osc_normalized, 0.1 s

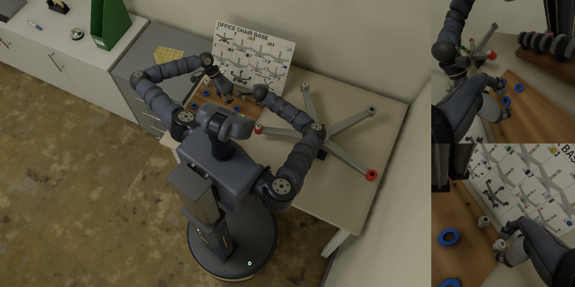R 511 205 805, 0 0 -100, 80 60 0, 34, tips 15 22 124, 24 71 126, 7 71 125, -10 40 66, -22 39 60. L 380 312 871, 0 0 -100, 9 100 0, 35, tips 15 -22 124, 24 -72 125, 6 -72 126, -10 -40 66, -21 -40 59. Base. Camera -302 -423 2300, 29 37 -88, 65 -76 -11

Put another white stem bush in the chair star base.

[0.000, 0.000, 0.000, 0.000, 0.000, 0.000, 0.50, 0.000, 0.052, 0.000, 0.000, -0.053, 0.000, 0.000, -0.057, 0.000, 0.000, 0.000, 0.000, 0.000, 0.000, 0.000, 0.000, 0.000, 0.000, 0.000, 0.000, 0.000, 0.27, 0.000, 0.000, 0.000, 0.000, 0.000, 0.000, 0.000, 0.000, 0.000, 0.000, 0.000, 0.000, 0.000, 0.000, 0.000, 0.000, 0.000, 0.000]
